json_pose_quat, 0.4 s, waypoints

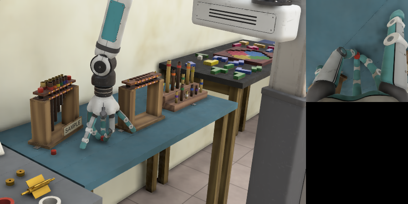R 447 305 636, 0 0 -100, 100 5 0, 12, tips 0 -14 146, 104 -34 137, 8 12 147, -8 11 146, -105 -34 136. Base. Camera -609 1001 1223, 71 -61 -34, -64 -77 5
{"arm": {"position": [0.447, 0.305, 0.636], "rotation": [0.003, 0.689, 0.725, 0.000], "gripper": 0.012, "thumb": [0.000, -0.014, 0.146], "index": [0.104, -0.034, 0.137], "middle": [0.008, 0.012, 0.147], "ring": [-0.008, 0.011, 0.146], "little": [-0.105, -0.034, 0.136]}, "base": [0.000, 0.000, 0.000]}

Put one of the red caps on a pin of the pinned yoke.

{"arm": {"position": [0.447, 0.304, 0.717], "gripper": 0.000, "thumb": [0.000, -0.004, 0.141], "index": [0.100, -0.033, 0.140], "middle": [0.003, 0.004, 0.142], "ring": [-0.003, 0.004, 0.142], "little": [-0.094, -0.031, 0.143]}}
